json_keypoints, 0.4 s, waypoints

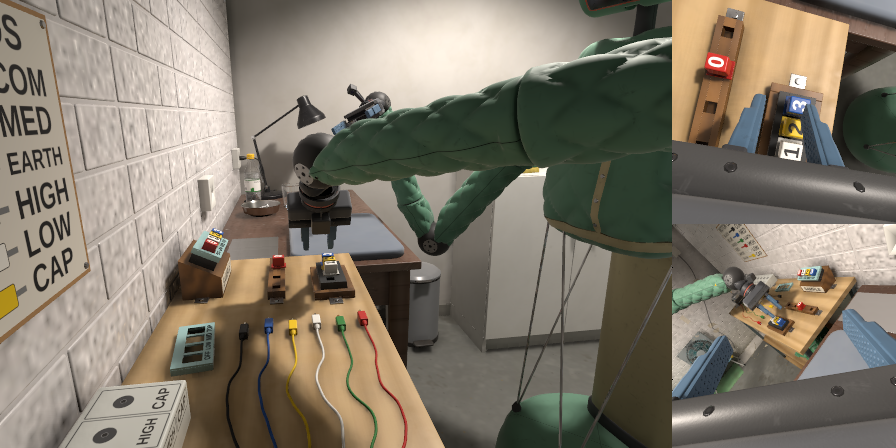R 583 -422 301, 64 73 -23, 63 -68 -38, 110. L 781 -10 81, -8 -57 -82, -99 14 0, 37. Base. Camera 946 765 320, -24 -94 -25, -97 26 -2
{"right": {"points": [505.4, -509.3, 328.7, 541.4, -377.7, 325.4, 623.7, -465.6, 276.5]}, "left": {"points": [790.9, 58.2, 179.2, 753.1, -6.0, 81.0, 809.2, -13.8, 80.8]}, "base": [0.0, 0.0, 0.000]}

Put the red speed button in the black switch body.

{"right": {"points": [506.9, -510.2, 327.6, 542.9, -378.6, 324.3, 625.1, -466.6, 275.3]}, "left": {"points": [855.6, 9.2, 171.4, 817.8, -55.1, 73.2, 873.9, -63.0, 73.1]}, "base": [0.0, 0.1, 0.001]}
